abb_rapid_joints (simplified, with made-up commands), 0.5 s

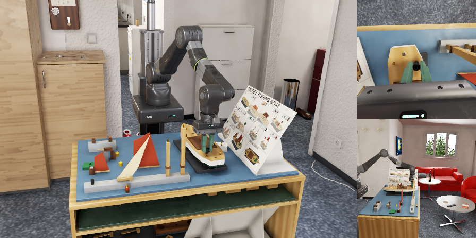R joints -11 63 47 -1 68 7, 750 61 123, 3 -1 -100, 7 -100 1, 16. Torso joints 480. Base. Camera 1912 -375 713, -90 24 -35, 25 97 3
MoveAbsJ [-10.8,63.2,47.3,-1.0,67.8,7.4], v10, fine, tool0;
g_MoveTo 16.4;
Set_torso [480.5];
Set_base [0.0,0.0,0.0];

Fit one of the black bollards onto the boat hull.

MoveAbsJ [-10.8,64.1,47.8,-1.3,66.2,7.5], v30, fine, tool0;
g_MoveTo 0.0;
Set_base [0.0,0.1,0.0];
